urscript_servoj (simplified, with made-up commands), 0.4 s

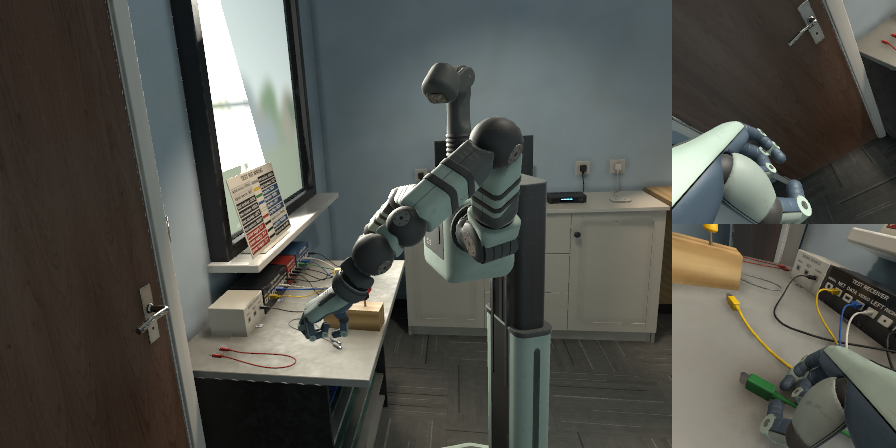R joints 147 96 -22 55 6 -64 -94, 252 -569 2, -12 48 -87, 97 23 0, 6, tips 14 26 90, 15 53 92, 5 37 63, -8 34 55. L joints 169 34 -23 107 -7 -26 -39, 477 381 306, -3 -17 -99, -99 16 0, 13, tips 14 -21 91, 14 -58 92, 6 -37 62, -8 -34 56. Torso joints 734. Base. Camera 552 1208 739, -13 -96 -25, -98 16 -8
right: servoj([2.5632, 1.6807, -0.3824, 0.9604, 0.1086, -1.1132, -1.6401])
right: rq_move(235)
right: set_thumb([0.014, 0.026, 0.090])
right: set_index([0.015, 0.053, 0.092])
right: set_middle([0.005, 0.037, 0.063])
right: set_ring([-0.008, 0.034, 0.055])
left: servoj([2.9459, 0.5936, -0.3934, 1.8716, -0.1223, -0.4454, -0.6765])
left: rq_move(212)
left: set_thumb([0.014, -0.021, 0.091])
left: set_index([0.014, -0.058, 0.092])
left: set_middle([0.006, -0.037, 0.062])
left: set_ring([-0.008, -0.034, 0.056])
set_torso([0.734])
set_base([0.000, 0.000, 0.0000])

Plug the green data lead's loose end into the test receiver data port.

right: servoj([2.6054, 1.6854, -0.4191, 0.9543, 0.1212, -1.1125, -1.6509])
right: rq_move(237)
right: set_middle([0.005, 0.037, 0.062])
left: rq_move(211)
left: set_middle([0.006, -0.036, 0.062])
left: set_ring([-0.009, -0.034, 0.056])
set_base([0.000, 0.000, 0.0001])
